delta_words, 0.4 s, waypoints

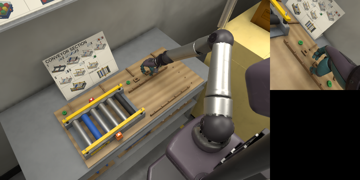R 72 1041 833, -4 100 1, -86 -3 51, 32, tips 15 23 124, 23 70 125, 7 70 125, -10 40 66, -22 39 59. Base. Camera 1130, -1 83 56, 100 1 0

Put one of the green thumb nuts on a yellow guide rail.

R right 41 down 28 away 87 ccw 6 open 2t500499500i500500500m500501500r500500500l500500500 B500500500
